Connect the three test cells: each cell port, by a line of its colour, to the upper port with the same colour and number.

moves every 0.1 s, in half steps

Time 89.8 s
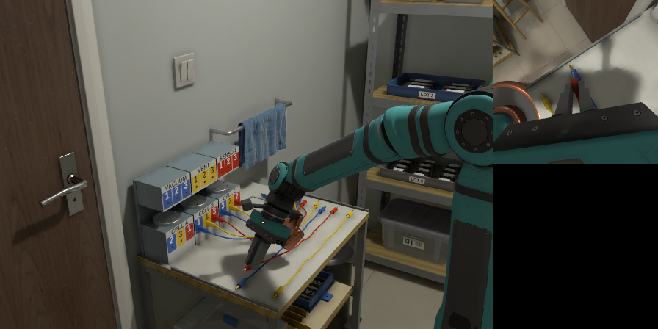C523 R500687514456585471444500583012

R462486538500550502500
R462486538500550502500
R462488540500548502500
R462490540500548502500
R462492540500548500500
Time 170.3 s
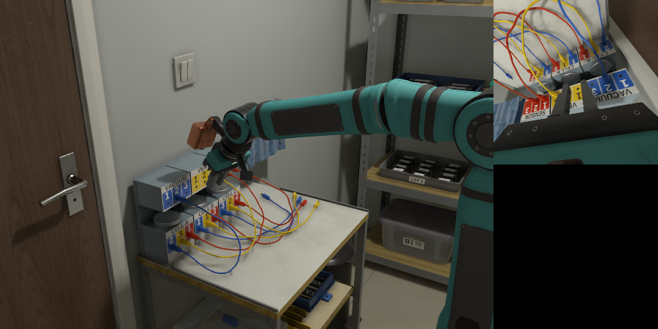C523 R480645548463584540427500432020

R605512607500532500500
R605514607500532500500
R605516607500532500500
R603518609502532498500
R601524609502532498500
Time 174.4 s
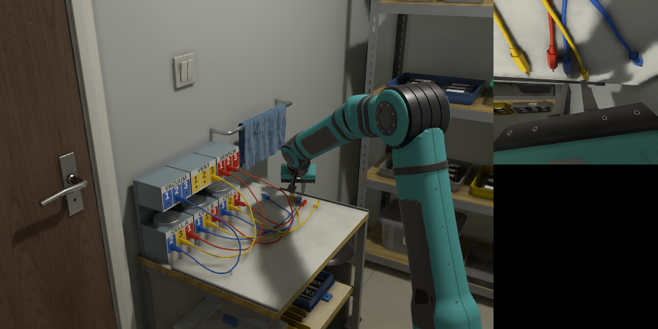C523 R543692631506584554401500511020

R460490492500494500500
R470498494
R484504497500496500500
R494504498
R498502498
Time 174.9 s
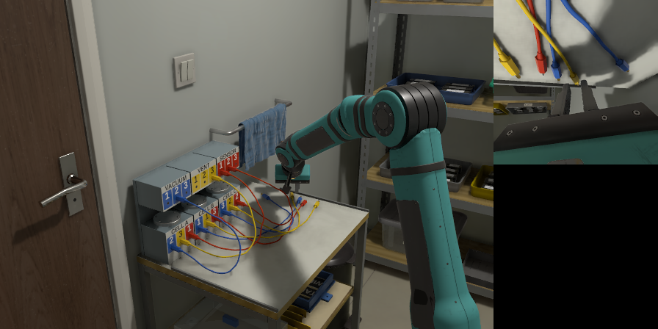C523 R537692631505584554400500508020

hold
R500498498
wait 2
R500498498500496500500
R500500498500488500500
R500502498500486500500
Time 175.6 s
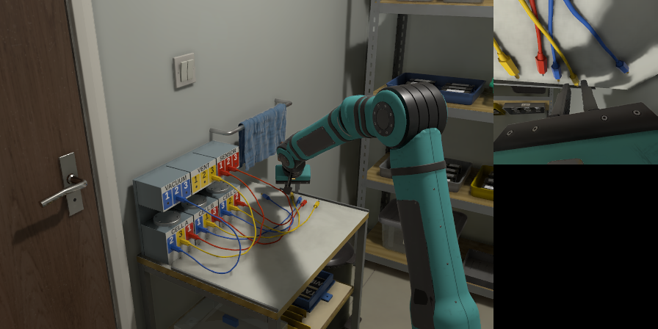C523 R537693631502584554400500504020

R500506498
R500510498
R500512498
R500512498
R500512498
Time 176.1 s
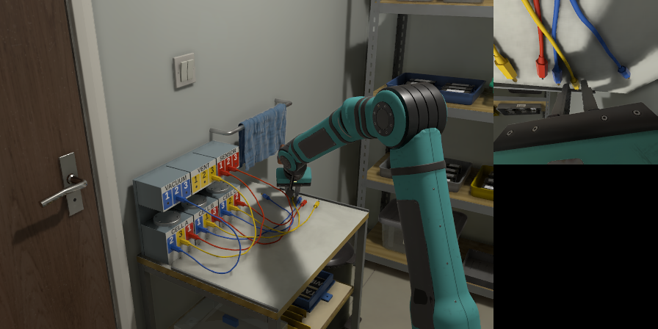C523 R537695631501584554400500501020

R500510498
hold
hold
hold
R500498498502500500480
hold
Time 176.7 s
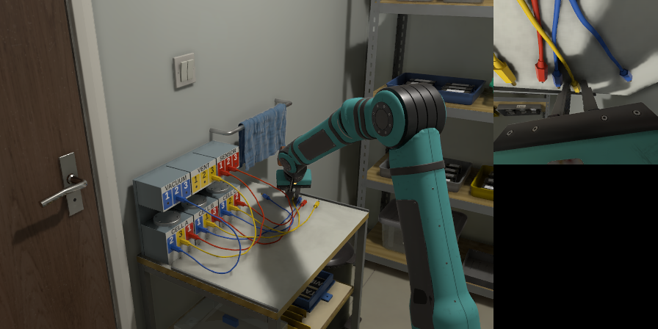C523 R537697631501584554400500501019

hold
R500496498
R500494498500498500500
R500480498500496500500
R498464498500494500500
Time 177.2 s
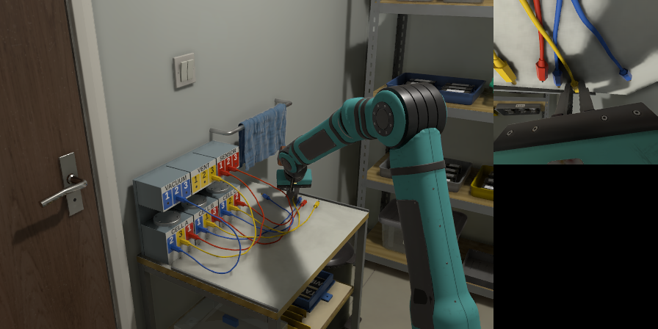C523 R537696631500584555400500500012

R498442496500490500500
R495424490500486500500
R490410469500478500500
R483400445500472500500
R476400417500468500500
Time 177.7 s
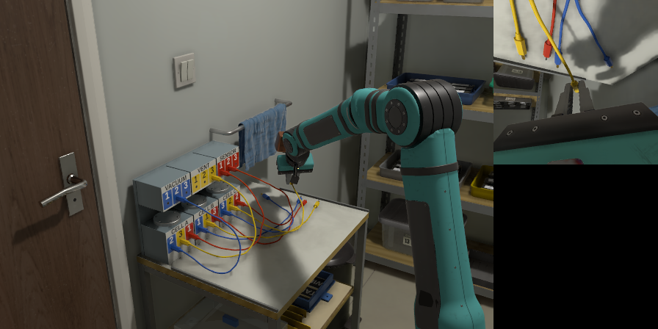C523 R536680626493584554401500486012

R471406398500466500500
R470414388500466500500
R470418384498466502500
R468420382498466502500
R466420382498464502500
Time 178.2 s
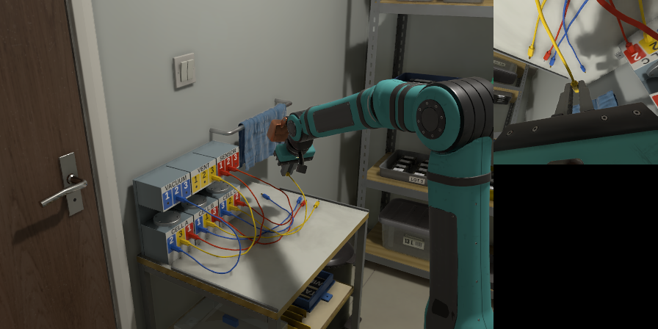C523 R529663603480584551407500463012

R458426380500464500500
R450434379500464500500
R436448381500464500500
R424460384498462500500
R412476387498462500500
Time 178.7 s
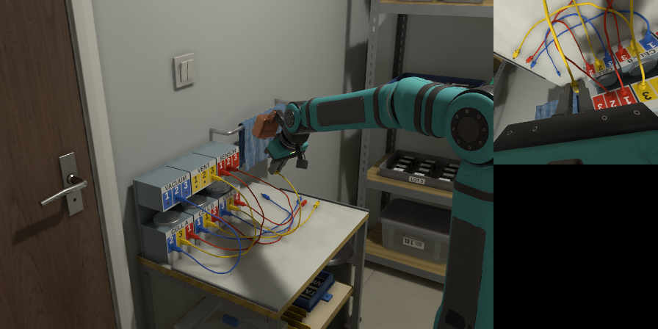C523 R518651579468584544419501441012

R403484391498464500500
R399494393498464502500
R397498397498466502500
R394504413498466502500
R393508435500470500500
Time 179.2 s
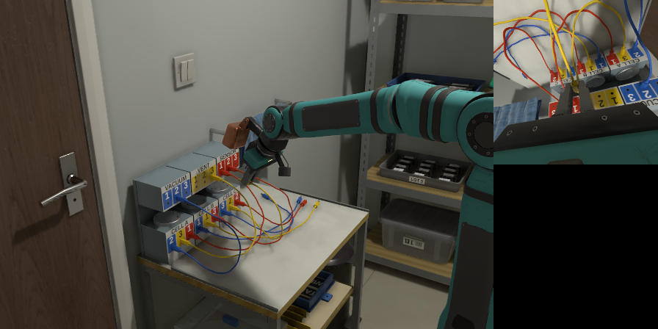C523 R497651559459584535436501423012

R403512471500476500500
R420516502500482502500
R447512515498490502500
R469508516
hold
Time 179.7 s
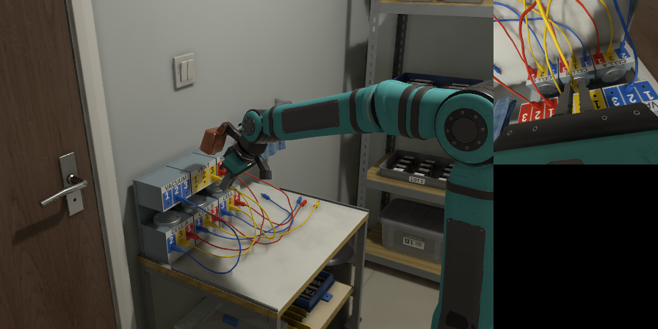C523 R484653559455584530444500417012

R494500504
hold
hold
hold
hold
R488498507502504500500
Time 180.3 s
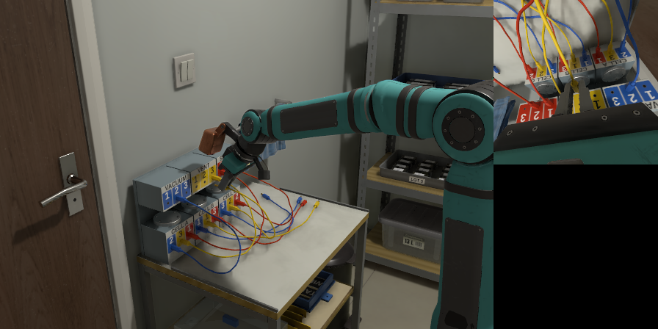C523 R483653559455584530444500417012

R475498517502506500500
R467498522
R469498520
R473496517
R477498515
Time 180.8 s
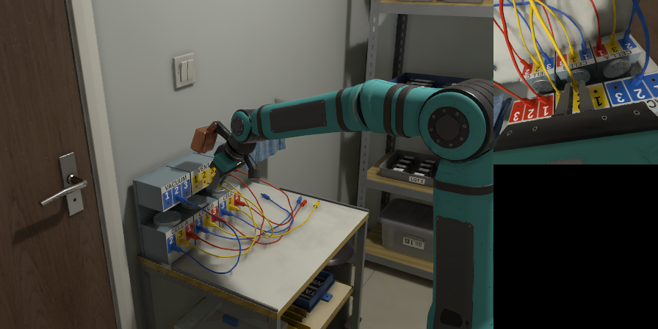C523 R477654564456584532442501419012

R481496513500500502500
R485498511
R490498507
hold
hold
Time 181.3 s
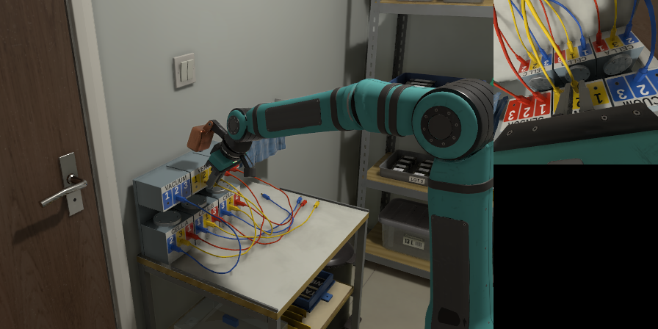C523 R475653565456584532442500419012

hold
R490498505
R481498511
R475498515
R475500517
R479500513
